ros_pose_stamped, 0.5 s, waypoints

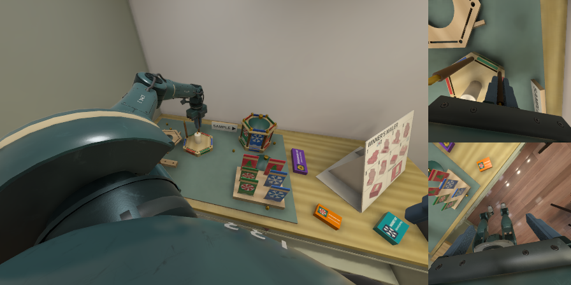R 328 -127 398, 0 0 -100, 0 -100 0, 110. L 461 618 89, 1 0 -100, 99 11 1, 10. Base. Head 48 44. Camera 83 59 594, 48 54 -69, 74 -67 0
right_pose: {position: {x: 0.3284, y: -0.1269, z: 0.3978}, orientation: {x: -1.000, y: 0.000, z: -0.001, w: 0.001}}
right_gripper: {position: 0.1100}
left_pose: {position: {x: 0.4615, y: 0.6177, z: 0.0887}, orientation: {x: 0.668, y: 0.744, z: 0.004, w: 0.001}}
left_gripper: {position: 0.0105}
base: {forward: 0.0000, left: 0.0000, turn_left: 0.000}
head: {pan: 0.838, tilt: 0.766}

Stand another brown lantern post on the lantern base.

right_pose: {position: {x: 0.3295, y: -0.1255, z: 0.3973}, orientation: {x: -1.000, y: 0.000, z: 0.001, w: 0.000}}
left_pose: {position: {x: 0.4611, y: 0.6178, z: 0.0893}, orientation: {x: 0.666, y: 0.746, z: 0.002, w: -0.001}}
left_gripper: {position: 0.0233}
base: {forward: 0.0001, left: 0.0000, turn_left: 0.000}
head: {pan: 0.835, tilt: 0.767}
